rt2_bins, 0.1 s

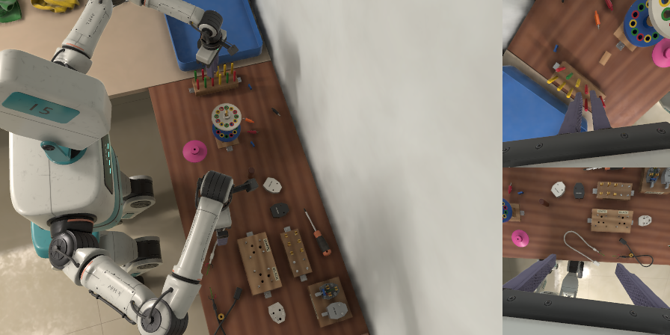R 409 -200 311, 0 0 -100, 0 -100 0, 128. L 484 373 128, 0 0 -100, -59 -80 0, 17. Base. Camera 366 -513 1514, 12 34 -93, 98 -19 6

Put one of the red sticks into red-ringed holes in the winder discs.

0 128 128 128 128 128 128 0 128 128 122 128 128 128 221 128 128 128
